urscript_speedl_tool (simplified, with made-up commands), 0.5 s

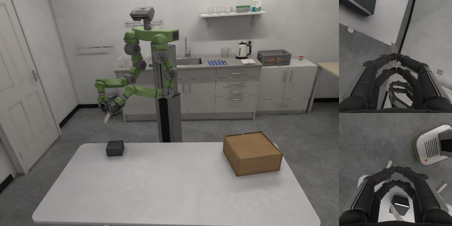R -635 886 1770, -3 100 -1, 94 3 34, 0, tips 19 -6 147, 18 7 147, -18 8 147, -18 -5 147. L -540 843 1643, -71 64 -28, -60 -77 -23, 0, tips 18 7 146, 18 -5 146, -18 -3 145, -18 8 146. Base. Camera 1102, -3 47 88, 100 6 0

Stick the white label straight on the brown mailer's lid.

right: speedl(in_tool([0.000, 0.000, 0.000, 0.00, 0.00, 0.00]), a=5)
right: rq_move(255)
right: set_thumb([0.000, -0.001, -0.001])
right: set_index([0.000, -0.002, -0.001])
right: set_middle([0.000, -0.006, -0.001])
right: set_ring([0.000, 0.007, -0.002])
left: speedl(in_tool([-0.005, 0.000, -0.001, 0.00, -0.02, 0.02]), a=5)
left: rq_move(255)
left: set_thumb([0.000, 0.000, 0.000])
left: set_index([0.000, 0.000, 0.000])
left: set_middle([0.000, 0.000, 0.000])
left: set_ring([0.000, 0.000, 0.000])
set_base([0.000, 0.000, 0.000])
